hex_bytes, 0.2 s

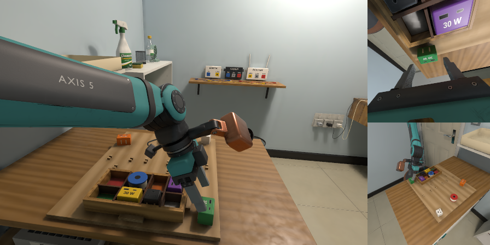R 53 322 357, 43 90 -9, 19 0 98, 72. Camera 402, 1 37 93, 100 -3 0

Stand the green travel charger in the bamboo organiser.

800801807800800800596
